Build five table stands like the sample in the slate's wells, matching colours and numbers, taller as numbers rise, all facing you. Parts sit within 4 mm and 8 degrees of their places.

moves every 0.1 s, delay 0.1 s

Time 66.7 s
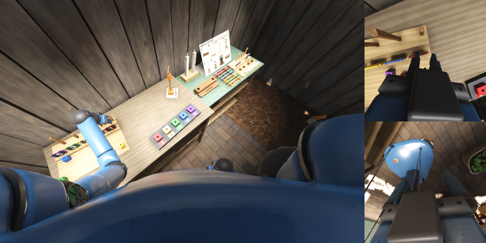C561 R547699273500600501599500513094e570626197 L373680351494593537599500517028e425643268

L449492485499490500500
L449492485499490500500
L449492485499489500500
L448492484499489500500
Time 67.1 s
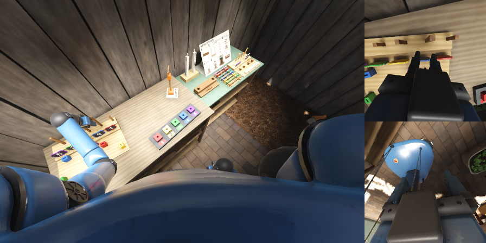C561 R547699273500600501599500513094e570626197 L350677344488593535595500532028e414639271

L448495484499490500500
L449501485499490500500
L452507487499491500500
L463516489500493500500
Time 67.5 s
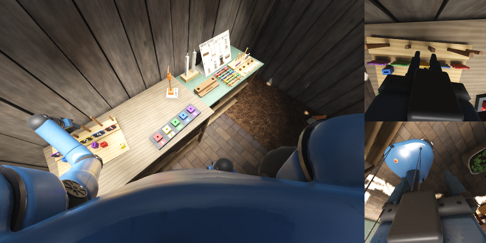C561 R547699273500600501599500513094e570626197 L327675338484594531589500546028e401632273

L475522492500495500500
L487521496500497501500
L495515499
L500509500
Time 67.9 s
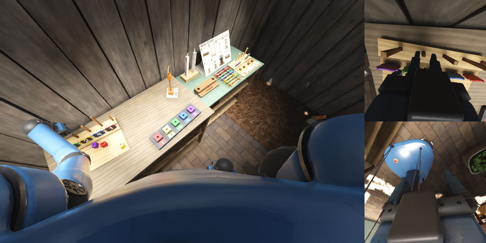C561 R547699273500600501599500513094e570626197 L315683334482594529585500553028e394626274

L501503501500500500500
hold
L500499500
hold
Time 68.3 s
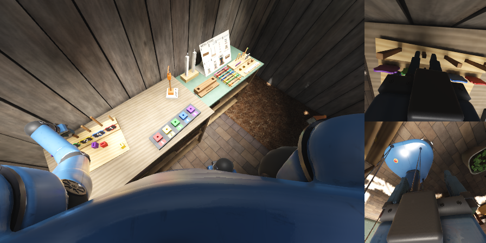C561 R547699273500600501599500513094e570626197 L315686334481594529584500554028e393626274

hold
hold
L500510501
L499519502499500500500
L499521501
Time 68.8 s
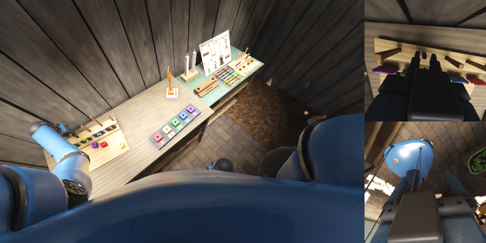C561 R547699273500600501599500513094e570626197 L315689334482594529584500554028e393625275

L499518500
L500514499
L500508500
L500504500
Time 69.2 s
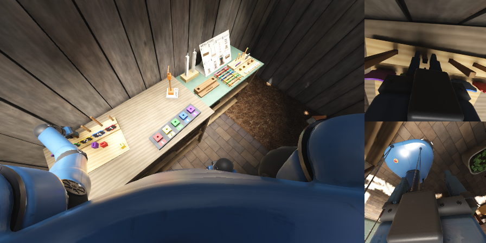C561 R547699273500600501599500513094e570626197 L314696334482594528584500554028e391623276

hold
hold
L500500500500500500472
hold
hold
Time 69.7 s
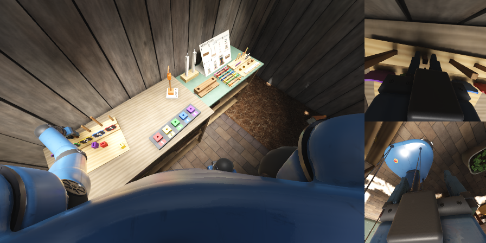C561 R547699273500600501599500513094e570626197 L314697335481594529584500554028e391623276

hold
hold
hold
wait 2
L500489500
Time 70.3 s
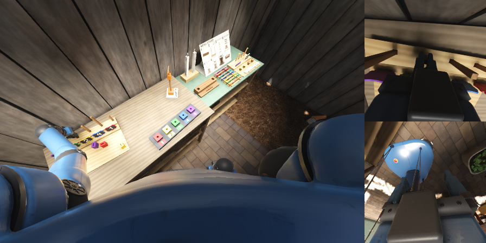C561 R547699273500600501599500513094e570626197 L314697335481594529584500554012e391623276

L501478500
L504477500
L510480499
L522480499499499499500
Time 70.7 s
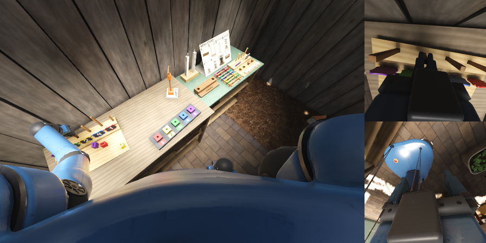C561 R547699273500600501599500513094e570626197 L316689335481594529584500554012e393625275

L533480500499498499500
L542479500499498499500
L547479500499498499500
L549481500499498499500
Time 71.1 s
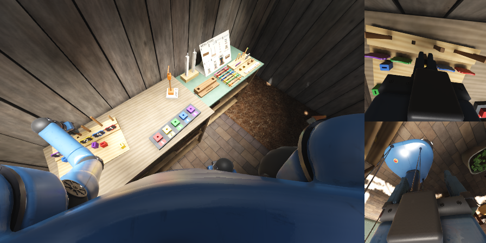C561 R547699273500600501599500513094e570626197 L331679334481594527583500556012e404634272

L550485500499498499500
L551489500499498499500
L552493500
L553497500499498499500
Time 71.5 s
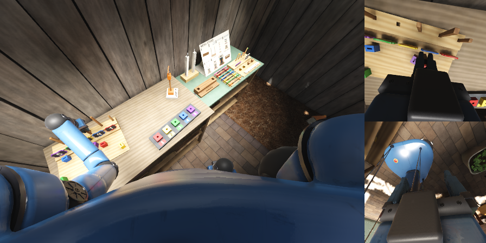C561 R547699273500600501599500513094e570626197 L353673334481595525581501559012e417641267

L552501500499498499500
L553505501500498499500
L552508501500498499500
L551510500500498499500
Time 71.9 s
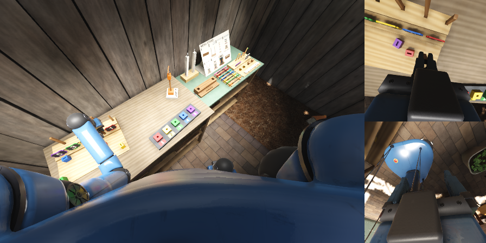C561 R547699273500600501599500513094e570626197 L376674334481595524579501561012e430646261

L550512500500498499500
L551512501
L551511501500498500500
L551510500
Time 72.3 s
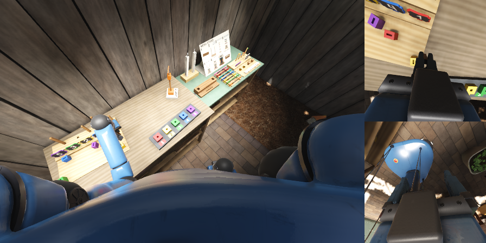C561 R547699273500600501599500513094e570626197 L398679333480595523577501563012e440649252

L551508500501498500500
L551506500
L551504500501498500500
L552501500
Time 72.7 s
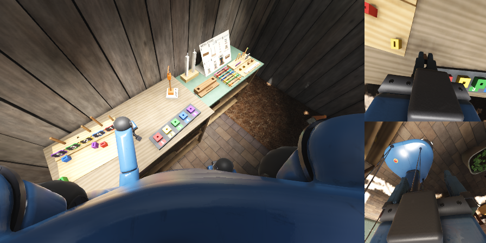C561 R547699273500600501599500513094e570626197 L421682333479595523575501566012e445650244

L552499500501498500500
L551498500501498500500
L549499500501498500500
L543501500
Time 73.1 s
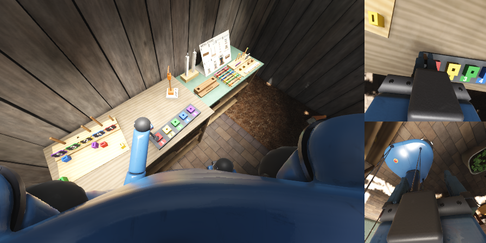C561 R547699273500600501599500513094e570626197 L444682333477594524573500568012e445650243

L535504500500499500500
L523507500500499500500
L512508500
L504505500
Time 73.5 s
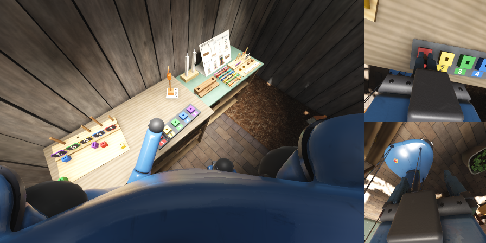C561 R547699273500600501599500513094e570626197 L457684332476594524572501569012e446650245

hold
L500500500
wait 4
L500501500
L500503499
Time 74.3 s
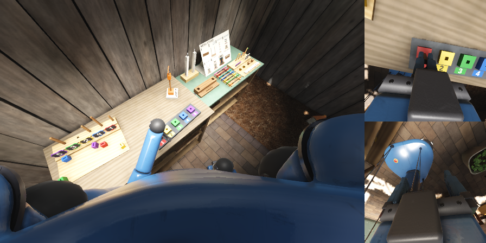C561 R547699273500600501599500513094e570626197 L458685332476594524572500569012e446650245

L500504499
L500505500501500500500
L500505500
L500505500
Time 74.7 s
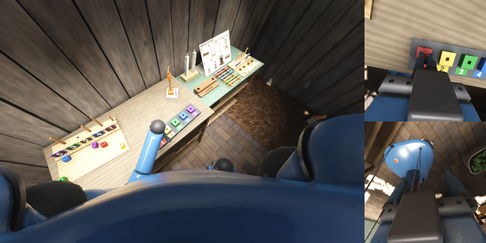C561 R547699273500600501599500513094e570626197 L458687332476594525572500569012e446650244

L500505500
L500505500
L500506500
L500506500
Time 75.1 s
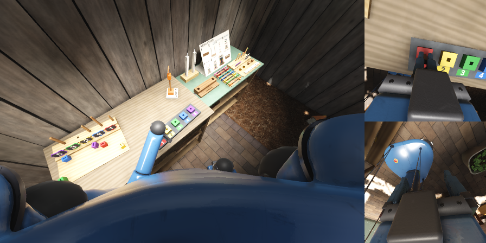C561 R547699273500600501599500513094e570626197 L458689332476594525572500569012e446650244

L500505500
L500505500
L500506500
L500506500
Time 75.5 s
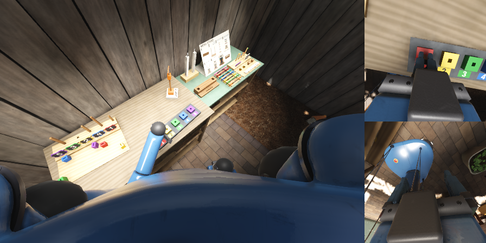C561 R547699273500600501599500513094e570626197 L458692332476594525572500569012e446650243

L500504500
L500502500
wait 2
L500501500500500500511
hold
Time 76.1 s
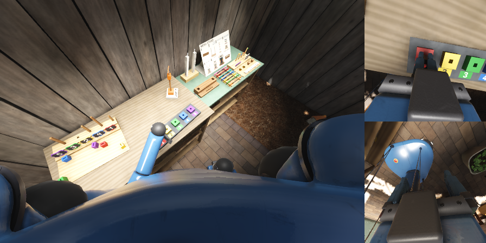C561 R547699273500600501599500513094e570626197 L457693332476594525572500569012e446650243

hold
hold
hold
hold
hold
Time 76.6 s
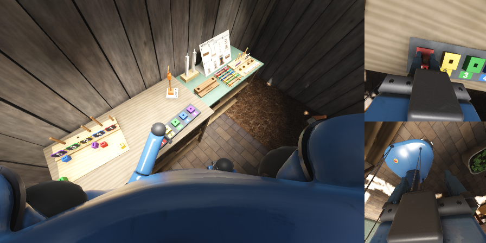C561 R547699273500600501599500513094e570626197 L458693332476594525572500569023e446650243

hold
L500488500
L500478500500500500506
L498476501
L494480502
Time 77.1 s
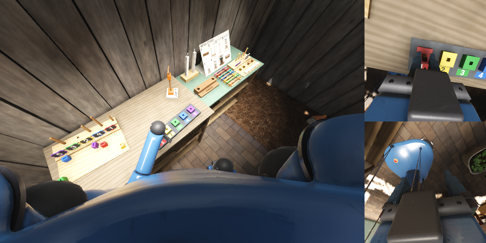C561 R547699273500600501599500513094e570626197 L457687332476594525572500569023e446650243

L484485507499501500500
L472490511500502500500
L462494515500502500500
L455496518500503500500
